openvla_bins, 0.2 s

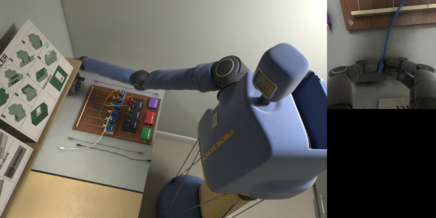R -628 -142 1871, -12 54 83, -30 78 -55, 19, tips 0 -21 159, 15 20 160, -15 20 160. Base. Camera 1557, 12 -54 -83

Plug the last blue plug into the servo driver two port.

128 128 128 128 128 128 15 128 130 128 128 126 128 128 126 128 128 128 128
